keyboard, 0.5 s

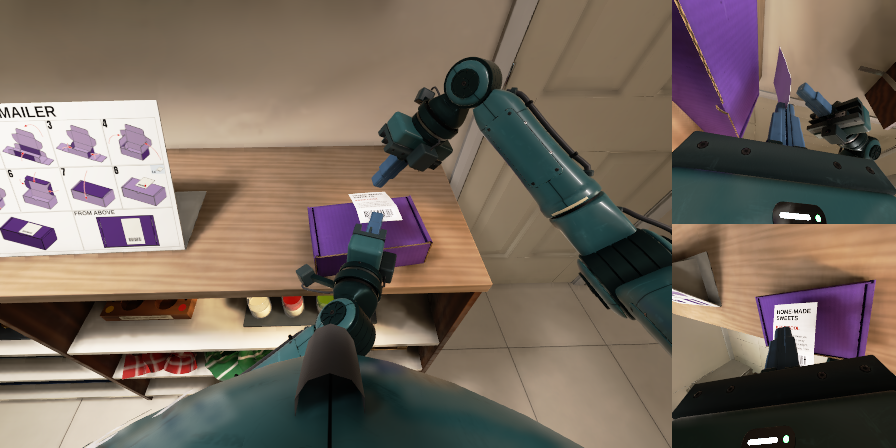R 80 356 434, -51 86 7, 85 48 23, 0. L 70 387 358, 28 7 96, 3 -100 7, 0. Base. Head -1 48. Camera 527, 0 74 67, 100 0 0

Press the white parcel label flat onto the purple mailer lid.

L> d13 f21 w8 x1
